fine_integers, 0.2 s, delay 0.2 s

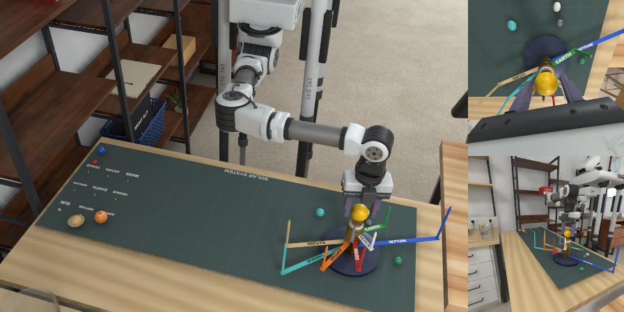R 670 377 175, 0 0 -100, -22 98 0, 55. Base. Camera 1542 305 1086, -72 -21 -66, -29 96 0
66992,37655,17479,3493,-31217,-41,5453,0,0,0

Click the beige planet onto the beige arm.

66993,37649,19001,3493,-31221,-9,5453,0,12,0
